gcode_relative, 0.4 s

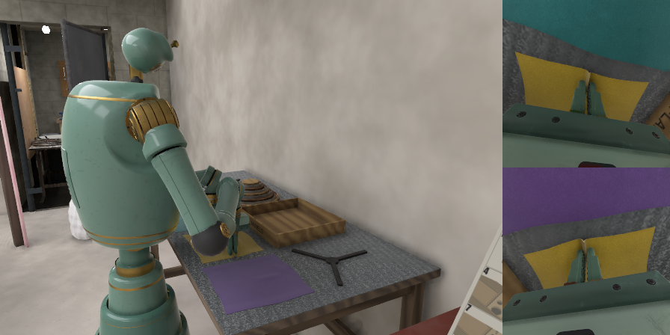R 297 -123 13, 0 0 -100, -100 0 0, 6. L 298 73 13, 0 1 -100, 100 0 0, 6. Base. Camera -108 -1131 540, 42 88 -22, 90 -43 -1

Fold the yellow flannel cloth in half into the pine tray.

T1 G91 G1 X0.9 Y0.6 Z13.0 A0.1 B-0.2 C0.0 S7.0
T2 G91 G1 X1.2 Y-0.8 Z13.0 A0.1 B-0.3 C0.4 S7.2
